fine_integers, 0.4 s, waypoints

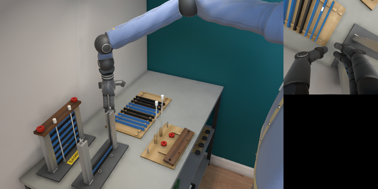R 888 -244 167, 0 -2 -100, -44 90 -2, 17, tips 0 -20 177, 15 19 178, -15 19 178. Base. Camera 217 637 907, 41 -75 -52, -88 -47 -2
88819,-24395,16706,7165,-30561,306,1685,0,-2025,17681,1517,1906,17839,-1517,1914,17798,0,0,0

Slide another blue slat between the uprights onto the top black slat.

85747,-31682,6303,134,-31381,509,1683,0,-2020,17686,1517,1925,17848,-1517,1844,17819,1,-1,2
